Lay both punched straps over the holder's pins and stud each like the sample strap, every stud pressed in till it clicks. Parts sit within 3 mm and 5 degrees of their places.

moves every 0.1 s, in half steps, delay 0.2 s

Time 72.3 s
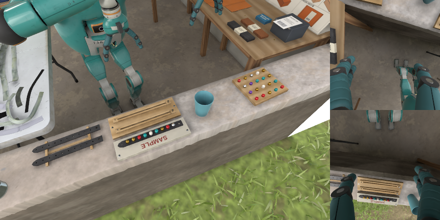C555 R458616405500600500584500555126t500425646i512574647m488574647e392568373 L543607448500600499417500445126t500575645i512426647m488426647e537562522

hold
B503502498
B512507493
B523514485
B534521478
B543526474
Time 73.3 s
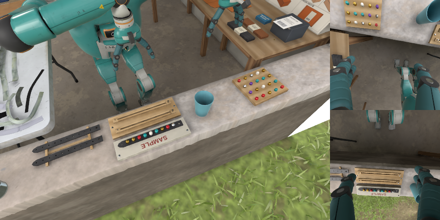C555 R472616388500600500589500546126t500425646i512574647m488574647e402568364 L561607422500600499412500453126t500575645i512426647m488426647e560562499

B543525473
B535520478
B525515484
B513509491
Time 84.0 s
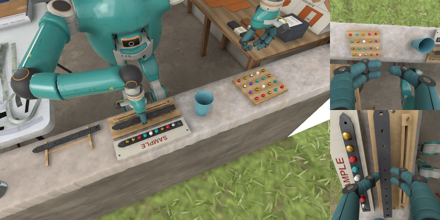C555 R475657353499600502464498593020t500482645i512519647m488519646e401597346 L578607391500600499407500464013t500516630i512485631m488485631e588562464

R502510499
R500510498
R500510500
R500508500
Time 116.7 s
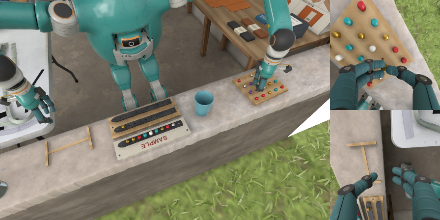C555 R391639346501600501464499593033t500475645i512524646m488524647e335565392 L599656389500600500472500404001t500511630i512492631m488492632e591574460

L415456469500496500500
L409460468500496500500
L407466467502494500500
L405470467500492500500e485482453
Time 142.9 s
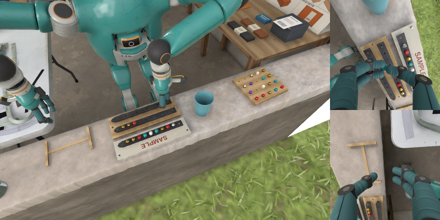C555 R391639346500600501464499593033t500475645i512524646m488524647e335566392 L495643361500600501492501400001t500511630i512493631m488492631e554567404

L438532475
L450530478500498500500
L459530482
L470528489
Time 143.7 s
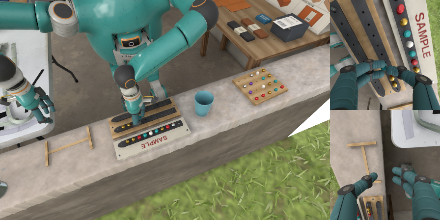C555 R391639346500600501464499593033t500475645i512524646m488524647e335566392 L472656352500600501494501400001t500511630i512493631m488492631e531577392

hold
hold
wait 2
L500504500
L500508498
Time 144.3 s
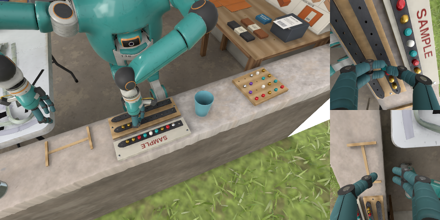C555 R391639346501600501464499593033t500475645i512524646m488524647e335566392 L471658351500600500494500400001t500511630i512493631m488492631e531578392

L500510498
L500512500
L500514502
L500516500
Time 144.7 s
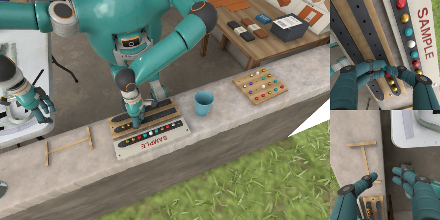C555 R391639346501600501464499593033t500475645i512524646m488524647e335566392 L471659351500600500494500400001t500511630i512493631m488492631e531578391

L500510500
hold
hold
L500512500
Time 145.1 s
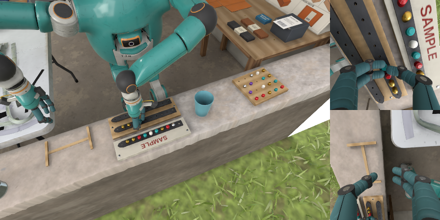C555 R391639346501600501464499593033t500475645i512524646m488524647e335566392 L471661351499600500494500400001t500511630i512493631m488492631e531580391

L500518500
L500522500
L500522500
hold
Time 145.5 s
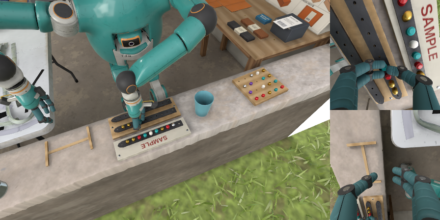C555 R391638346501600501464499593033t500475645i512524646m488524647e335566392 L471661351499600499494499400001t500511629i512493630m488492630e531580391

hold
L500510500
L500502500i500501501m500502500
L500500500t500499500i500499501m500500501
Lt500503500i500496501m500496500
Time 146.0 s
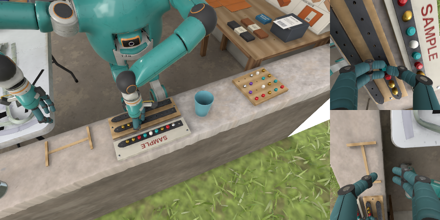C555 R391639346501600501464499593033t500475645i512524646m488524647e335566392 L471661351499600500494500400001t500511629i512493630m488492630e531580391

Lt500505500i500493500m500494500
Li500493500m500494500
Lt500503500i500493501m500495500
Li500497501m500498500
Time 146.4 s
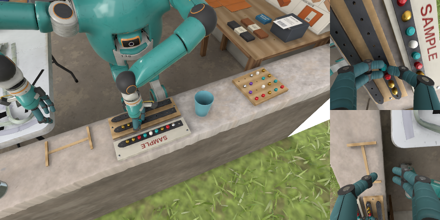C555 R391639346501600501464499593033t500475645i512524646m488524647e335566392 L471661351500600500494500400008t500514629i512489630m488488630e531580391

Li500499500
L500498500
L500492500i500501500
L502482500
L504470501
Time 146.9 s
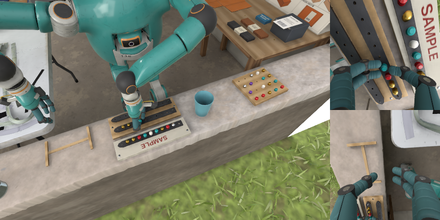C555 R391639346501600501464499593033t500475645i512524646m488524647e335566392 L471661351500600500494500400013t500516629i512485630m488485630e531580391

L509458504
L528450511
L549446518500502500500
L568450525500504500500
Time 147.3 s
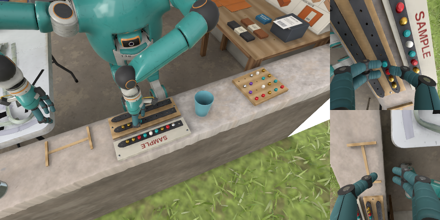C555 R391639346501600501464499593033t500475645i512524646m488524647e335566392 L472655351500600500494500400013t500516629i512485631m488485630e533576392

L582456528502506499500e573466540
L590466530502506500500e575468547
L593476531502504500500e578482552
L597482532502506500500e577492556
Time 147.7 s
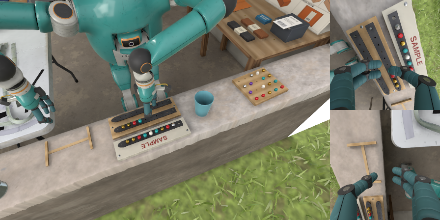C555 R391639346501600501464499593033t500475645i512524646m488524647e335566392 L487644356500600499491499400013t500516629i512486631m488485630e546568399

L597488532502506499500e570492558
L597490532500506498500
L597492532500506500500
L595494531502506500500
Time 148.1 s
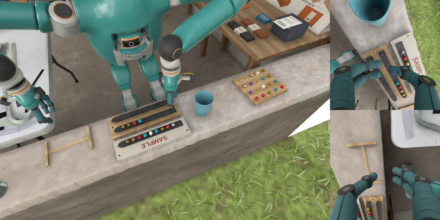C555 R391638346501600501464499593033t500475645i512524646m488524647e335565392 L508639363500600500487500401013t500516629i512486631m488485630e563565412

L595496531502506500500
L595498531500506498500
L597500532500506498500e540500571
L597502532e535502570
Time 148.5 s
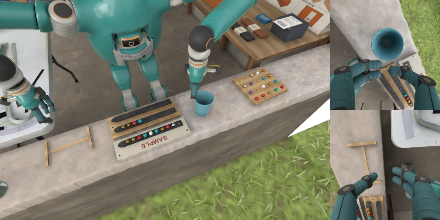C555 R391639346501600501464499593033t500475645i512524646m488524647e335565392 L529638370499600500482500402013t500516629i512486631m488485630e577566427

L598504530500504500500e531506569
L597508532500504500500
L595512531500504500500
L596516529500504498500
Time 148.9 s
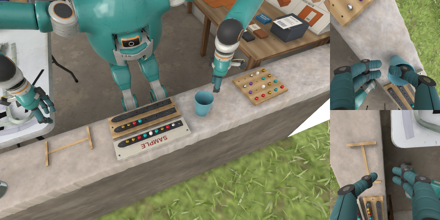C555 R391639346501600501464499593033t500475645i512524646m488524647e335566392 L552638377500600500479500402013t500516629i512486631m488485630e585567443

L596518529500504498500
L596520529
L594520529500502500500
L590522528500504500500e505506530
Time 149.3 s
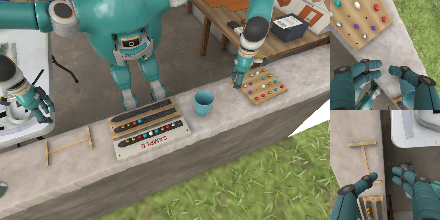C555 R391639346501600501464499593033t500475645i512524646m488524647e335566392 L573642383500600500476500403013t500516629i512486631m488485630e589570456

L588522527e503502521
L579522523500502498500
L569524521500502498500
L557524518500502500500
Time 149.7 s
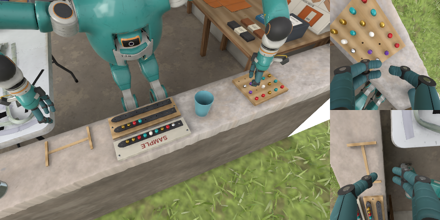C555 R391639346501600501464499593033t500475645i512524646m488524647e335565392 L593646389499600500474500404013t500516629i512486631m488485630e591571463

L548524516500502500500
L533526510
L519524505
L510518502
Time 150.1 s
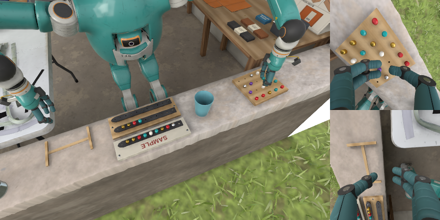C555 R391639346501600501464499593033t500475645i512524646m488524647e335565392 L607652393499600500472500404013t500516629i512486631m488485630e591574464

L504514501
hold
hold
hold
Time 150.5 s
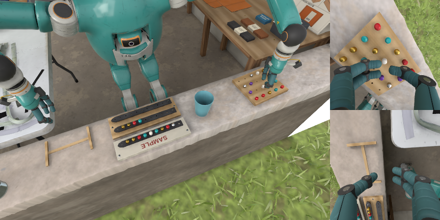C555 R391639346501600501464499593033t500475645i512524646m488524647e335565392 L610656394500600500472500404013t500516629i512486631m488485630e592575463

hold
hold
L498508500
L498516500
L500522500
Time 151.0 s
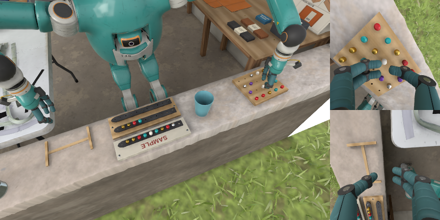C555 R391639346501600501464499593033t500475645i512524646m488524647e335565392 L610657394500600500472500404013t500516629i512486631m488485630e592575463

L500526500
L500522502
L500514502t500496500i500504500m500504500
L500508500t500495500i500505500m500505500
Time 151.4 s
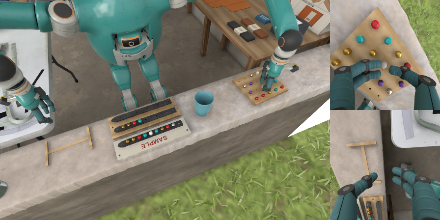C555 R391639346501600501464499593033t500475645i512524646m488524647e335565392 L609662394500600500472500404013t500516629i512486631m488485630e592576462

L500504500i500505500m500505500
L500502500t500496500i500505500m500505500
Lt500497500i500505500m500505500
Lt500496500i500505500m500505500
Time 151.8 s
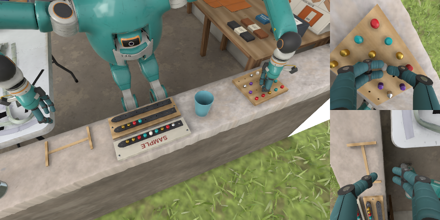C555 R391639346501600501464499593033t500475645i512524646m488524647e335565392 L609663394500600500472500404004t500511629i512490631m488490630e592577462

Lt500500499i500501499m500501499
Lt500499498i500501498m500501498
hold
L500492500t500497499i500503499m500503499
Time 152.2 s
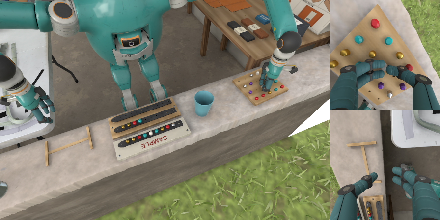C555 R391639346501600501464499593033t500475645i512524646m488524647e335565392 L609663394500600500472500404001t500511630i512492631m488492631e592577462

L498482500
L493470496
L483460494
L462452489
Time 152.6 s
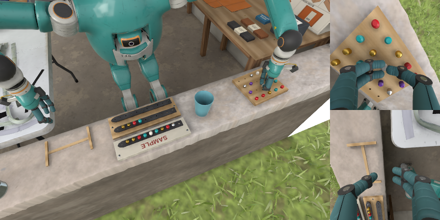C555 R391639346501600501464499593033t500475645i512524646m488524647e335565392 L609661394500600500472500404001t500511630i512492631m488492631e592576462

L443452482500498500500
L424454475500496500500e494478490
L412460473500496500500
L404466471500494500500
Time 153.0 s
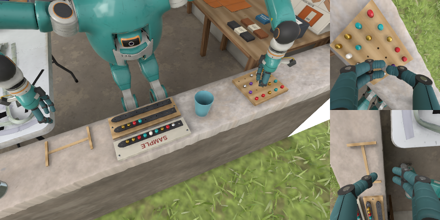C555 R391639346500600501464499593033t500475645i512524646m488524647e335565392 L599650391500600500473500404001t500511630i512492631m488492631e591574464

L404472473502494500500
L404474471501494502500
L402478470500492502500
L400482472500492500500
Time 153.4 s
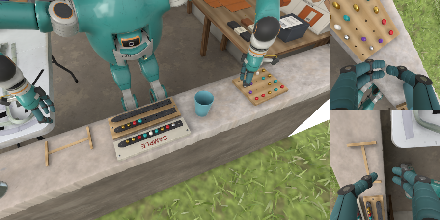C555 R391639346500600501464499593033t500475645i512524646m488524647e335566392 L578643385501600500477500403001t500511630i512492631m488492631e590570459

L400486472500492500500e481484442
L398488469500492502500e476482437
L401490468500492502500
L401494468500492500500
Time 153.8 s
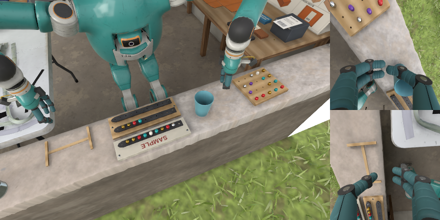C555 R391639346500600501464499593033t500475645i512524646m488524647e335566392 L556639379501600500483500401001t500511630i512492631m488492631e587568448

L401496466500494500500
L402498464500494500500e454490425
L404502465500494502500e448492426
L402506464500496502500e445496429
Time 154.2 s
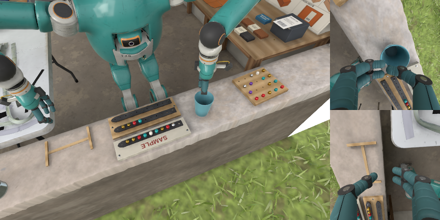C555 R391639346500600501464499593033t500475645i512524646m488524647e335565392 L533638371500600500488500401001t500511630i512492631m488492631e580566432

L402510462500496500500
L404518465
L405524467498498501500
L407530467498498501500
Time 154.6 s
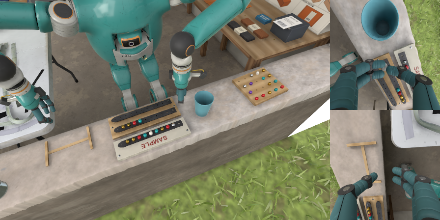C555 R391639346500600501464499593033t500475645i512524646m488524647e335566392 L511639364500600501492501400001t500511630i512493631m488492631e567565415

L412534471500498500500
L421534477500498500500
L430534481e439516465
L442534484
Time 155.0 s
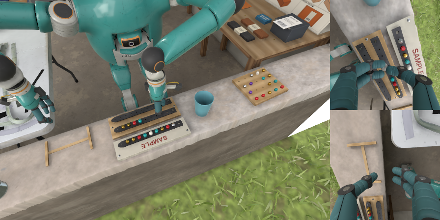C555 R391639346500600501464499593033t500475645i512524646m488524647e335566392 L491646357500600501494501400001t500511630i512493631m488492631e551569401

L454532487
L467528490
L479526495498498500500
L490520498
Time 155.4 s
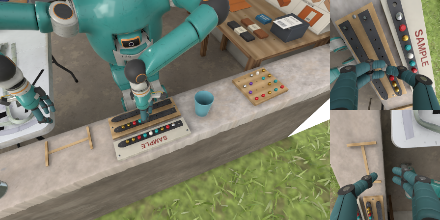C555 R391639346500600501464499593033t500475645i512524646m488524647e335566392 L479654354500600501494501400001t500511630i512493631m488492631e539574395

L496514499
hold
hold
hold
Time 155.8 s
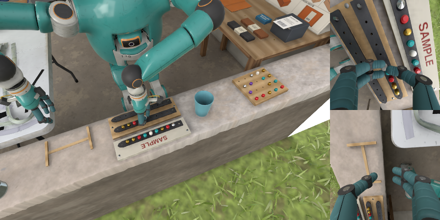C555 R391639346501600501464499593033t500475645i512524646m488524647e335566392 L477658353500600500495500400001t500511630i512493631m488492631e536577393

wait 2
L502504500
L502508500
L500510500
L500510500
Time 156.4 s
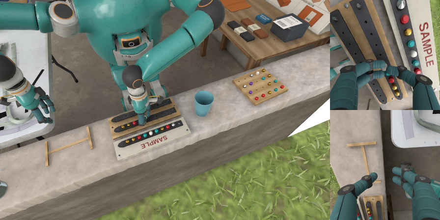C555 R391639346501600501464499593033t500475645i512524646m488524647e335566392 L477658353500600500495500400001t500511630i512493631m488492631e536577393

L500514500
L500516500
L500510500
hold
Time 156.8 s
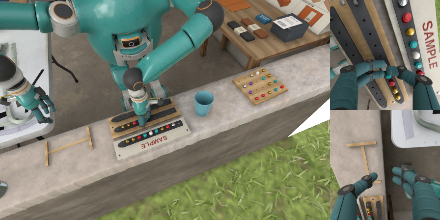C555 R391639346501600501464499593033t500475645i512524646m488524647e335566392 L477661353500600500495500400001t500511630i512493631m488492631e536578393

hold
L500512500
L500518500
L500520502
L501522502
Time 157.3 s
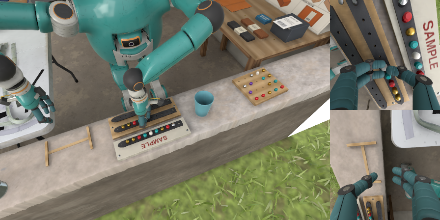C555 R391639346501600501464499593033t500475645i512524646m488524647e335566392 L477661353500600500495500400001t500511630i512493630m488492631e536579393

hold
hold
L502508500
L500500500
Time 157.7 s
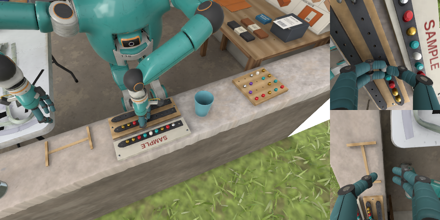C555 R391639346501600501464499593033t500475645i512524646m488524647e335566392 L477662353500600499495499400001t500511629i512493629m488493629e536579393

L500498500t500499499i500499500m500499500
Lt500502499i500495500m500496500
Lt500505500i500493500m500493500
Lt500505501i500492501m500493501
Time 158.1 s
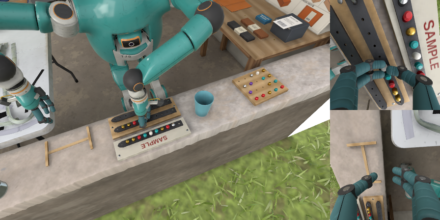C555 R391639346501600501464499593033t500475645i512524646m488524647e335566392 L477661353500600500495500400001t500511629i512493630m488492630e536579393

Li500493501m500493501
Li500497500m500497500
L500500500
L500498500m500501500
